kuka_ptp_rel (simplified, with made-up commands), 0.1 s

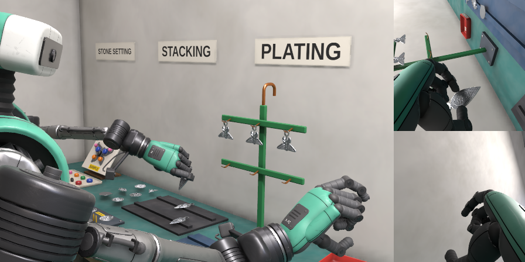R joints 37 100 -49 122 -53 -58 141, 569 -430 238, 94 -16 -30, 29 -7 95, 39, tips 15 9 115, 15 84 116, 7 43 74, -10 41 66, -21 39 59. L joints 77 73 -68 131 43 -40 -20, 556 171 161, 80 20 -57, -25 97 -2, 14, tips 17 -27 107, 18 -66 108, 6 -45 65, -10 -42 58, -22 -41 52. Torso joints 174. Base. Camera 28 -947 497, 44 88 -17, 90 -45 0

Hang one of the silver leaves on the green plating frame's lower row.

R: PTP_REL {A1 -0.64, A2 0.38, A3 -1.26, A4 -0.49, A5 -1.22, A6 -1.37, A7 1.48}
R: GRIP(39.1)
L: PTP_REL {A1 -0.23, A2 -3.97, A3 -0.70, A4 -0.21, A5 -6.73, A6 -2.57, A7 1.79}
L: GRIP(0.0)
